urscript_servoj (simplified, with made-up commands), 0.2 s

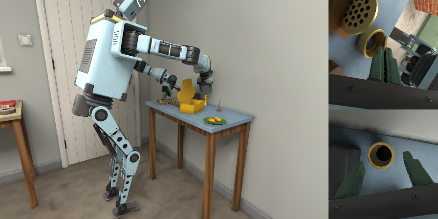R joints 97 27 -94 63 79 -55 16, 675 -197 854, 34 15 -93, 39 -92 0, 63. L joints 82 8 -90 52 120 -89 -24, 404 1 794, -70 -37 -61, -53 -29 80, 1. Torso joints 458. Base. Camera -427 -1267 1140, 53 80 -28, 83 -55 0
right: servoj([1.7009, 0.4796, -1.6492, 1.0925, 1.3761, -0.9519, 0.2709])
right: rq_move(109)
left: servoj([1.4248, 0.1434, -1.5786, 0.9144, 2.0930, -1.5451, -0.4207])
left: rq_move(252)
set_torso([0.458])
set_base([0.000, 0.000, 0.0000])

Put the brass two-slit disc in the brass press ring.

left: servoj([1.4128, 0.1283, -1.5785, 0.8785, 2.0844, -1.5467, -0.4434])
left: rq_move(255)
set_base([0.000, 0.000, -0.0001])
